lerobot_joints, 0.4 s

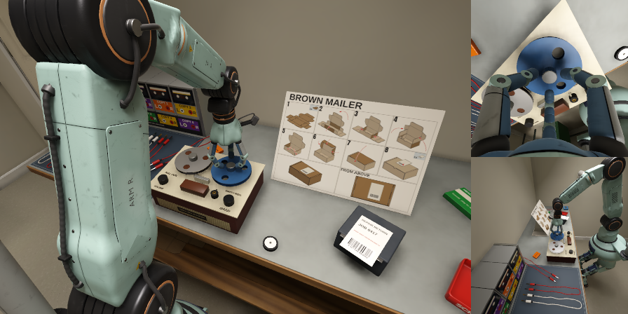R joints 0 6 113 0 51 166, 395 -1 961, -1 0 -100, -97 -25 1, 41, tips 0 -29 147, 25 14 147, -25 14 147. Torso joints 210. Base. Camera -108 -242 1454, 69 31 -65, 33 -94 -8
{"j1.pos": -0.1, "j2.pos": 6.4, "j3.pos": 112.7, "j4.pos": -0.3, "j5.pos": 51.5, "j6.pos": 165.7, "grip.pos": 29, "thumb_x.pos": 0.0, "thumb_y.pos": -29.0, "thumb_z.pos": 146.8, "index_x.pos": 24.8, "index_y.pos": 14.3, "index_z.pos": 146.8, "middle_x.pos": -24.7, "middle_y.pos": 14.0, "middle_z.pos": 146.8, "t1.pos": 209.6, "forward.pos": 0.0, "left.pos": 0.0, "turn_left.pos": 0.0}

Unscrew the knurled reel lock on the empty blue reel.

{"j1.pos": -0.1, "j2.pos": 7.6, "j3.pos": 113.9, "j4.pos": -0.4, "j5.pos": 48.9, "j6.pos": 165.8, "grip.pos": 29, "thumb_x.pos": 0.0, "thumb_y.pos": -29.2, "thumb_z.pos": 146.8, "index_x.pos": 25.1, "index_y.pos": 14.5, "index_z.pos": 146.9, "middle_x.pos": -25.0, "middle_y.pos": 14.1, "middle_z.pos": 146.9, "t1.pos": 209.7, "forward.pos": -0.1, "left.pos": 0.1, "turn_left.pos": 0.0}
